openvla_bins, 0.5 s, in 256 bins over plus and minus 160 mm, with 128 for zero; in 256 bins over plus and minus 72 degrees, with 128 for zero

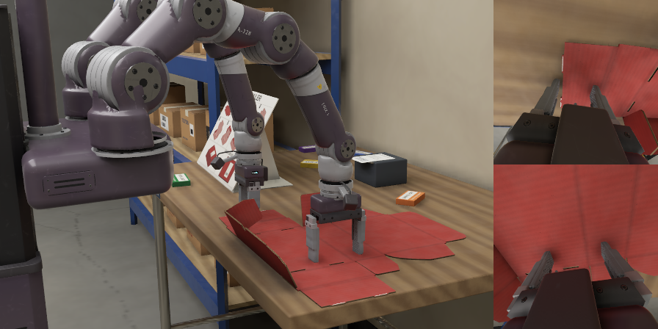R 186 181 1318, 3 97 23, 93 -11 35, 94. L 6 119 1608, 1 99 16, 30 15 -94, 61. Base. Camera 494, -3 -97 -23

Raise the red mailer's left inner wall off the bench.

128 128 128 128 128 128 255 135 127 123 128 130 128 165 128 128 128
